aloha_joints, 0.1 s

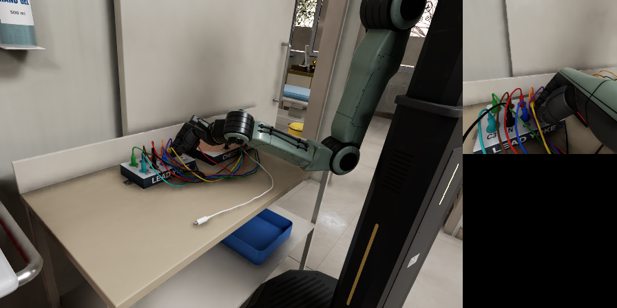R joints -76 1 111 -53 -78 97, 376 452 73, 39 49 -78, 91 -32 26, 0, tips 20 47 147, 22 65 149, 8 53 79, -13 50 71. Torso joints 608. Base. Camera -378 748 424, 76 -51 -40, -52 -85 9
[-1.322, 0.014, 1.941, -0.929, -1.370, 1.700, 0.00, 0.020, 0.047, 0.147, 0.022, 0.065, 0.149, 0.008, 0.053, 0.079, -0.013, 0.050, 0.071, 0.608, 0.000, 0.000, 0.000]

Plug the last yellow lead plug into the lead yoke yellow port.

[-1.320, 0.012, 1.945, -0.924, -1.370, 1.698, 0.00, 0.020, 0.046, 0.147, 0.022, 0.066, 0.149, 0.008, 0.053, 0.081, -0.013, 0.049, 0.071, 0.608, 0.000, 0.000, 0.000]
